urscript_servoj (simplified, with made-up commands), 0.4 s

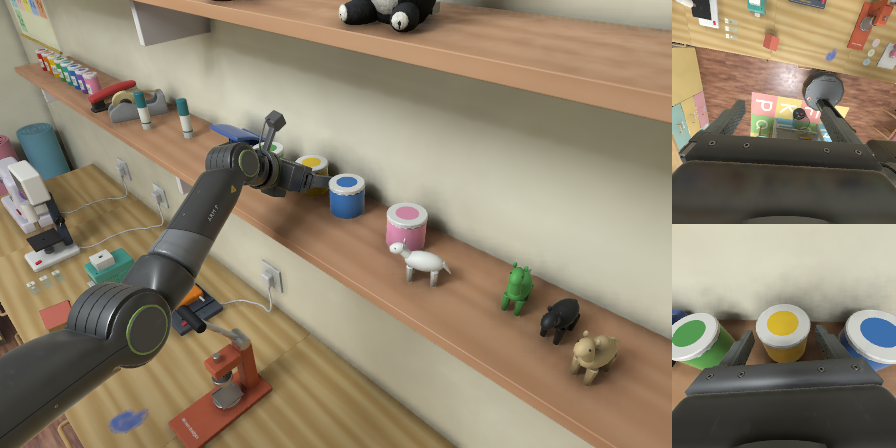R joints 79 -2 33 -8 -50 21, 885 -43 594, 87 4 -48, 5 -100 0, 88. L joints -5 136 72 136 -98 -14, 396 564 770, 0 0 -100, 0 -100 0, 110. Torso joints 916. Camera 320 -597 1034, 62 53 -58, 64 -77 -3
right: servoj([1.3846, -0.0346, 0.5824, -0.1472, -0.8789, 0.3743])
right: rq_move(51)
left: servoj([-0.0891, 2.3742, 1.2518, 2.3689, -1.7110, -0.2439])
left: rq_move(0)
set_torso([0.916])

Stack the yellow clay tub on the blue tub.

right: servoj([1.4562, -0.0249, 0.4193, -0.1367, -0.7826, 0.3918])
right: rq_move(116)
left: servoj([-0.0914, 2.3760, 1.2512, 2.3712, -1.7106, -0.2445])
